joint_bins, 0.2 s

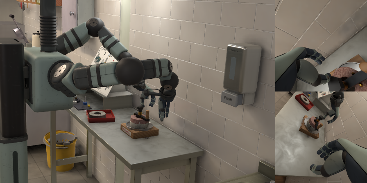R joints 136 68 45 113 45 -24 -98, 450 -259 922, -1 1 -100, 50 87 0, 30, tips 12 18 104, 18 60 106, 3 61 105, -10 61 102. L joints 126 -5 46 96 53 3 19, 543 22 884, -1 0 -100, -98 -21 0, 35, tips 10 -19 103, 20 -66 105, 6 -67 105, -8 -34 56. Torso joints 662. Base. Camera -336 -1463 1394, 47 85 -25, 88 -47 5

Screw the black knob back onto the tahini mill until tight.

128 128 128 129 128 128 128 95 128 128 128 128 128 128 128 128 128 128 128 128 128 123 131 128 131 127 135 126 129 130 129 128 128 128 128 128 128 128 128 128 128 128 128 128
